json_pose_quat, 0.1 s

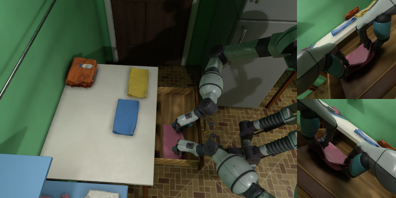R 646 74 709, 18 7 -98, 96 22 19, 2, tips 22 46 153, 31 69 155, 6 69 153. L 645 218 711, 17 -7 -98, -96 23 -18, 2, tips 23 -44 153, 30 -67 155, 6 -67 154. Base. Camera 817 755 1963, 3 -59 -81, -100 -7 1
{"right": {"position": [0.646, 0.074, 0.709], "rotation": [0.049, 0.620, 0.778, 0.084], "gripper": 0.002, "thumb": [0.022, 0.046, 0.153], "index": [0.031, 0.069, 0.155], "middle": [0.006, 0.069, 0.153]}, "left": {"position": [0.645, 0.218, 0.711], "rotation": [0.046, -0.617, 0.782, -0.080], "gripper": 0.002, "thumb": [0.023, -0.044, 0.153], "index": [0.030, -0.067, 0.155], "middle": [0.006, -0.067, 0.154]}, "base": [0.000, 0.000, 0.000]}

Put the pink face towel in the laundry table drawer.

{"right": {"position": [0.640, 0.074, 0.700], "rotation": [0.043, 0.621, 0.779, 0.078], "gripper": 0.000, "thumb": [0.025, 0.073, 0.143], "index": [0.029, 0.050, 0.147], "middle": [0.006, 0.062, 0.150]}, "left": {"position": [0.638, 0.218, 0.704], "rotation": [0.036, -0.618, 0.782, -0.077], "gripper": 0.000, "thumb": [0.024, -0.072, 0.143], "index": [0.029, -0.048, 0.146], "middle": [0.006, -0.059, 0.150]}}
